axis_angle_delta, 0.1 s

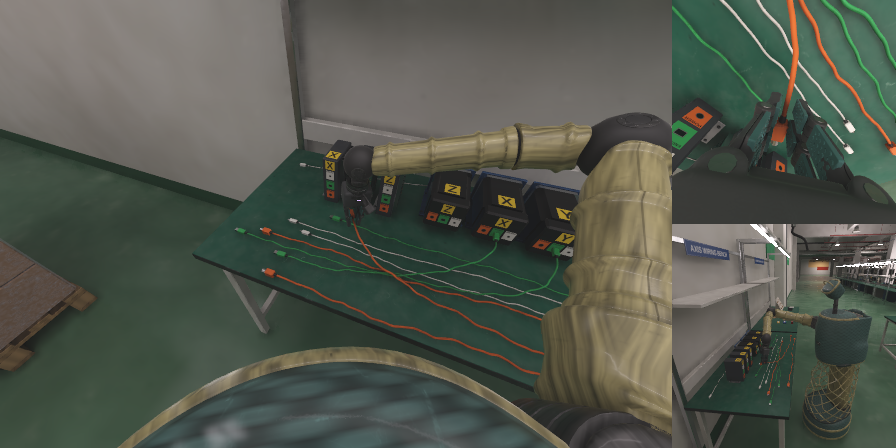R 686 -145 104, 15 1 -99, -2 100 0, 18. Base. Head -8 47. Camera 130 -11 678, 68 -9 -73, -14 -99 0

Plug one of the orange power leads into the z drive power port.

position: 0.3 -2.9 0.1; rotation: -0.03 0.01 -1.00 15.5; gripper: 0.0
base: 0.0 0.0 0.0
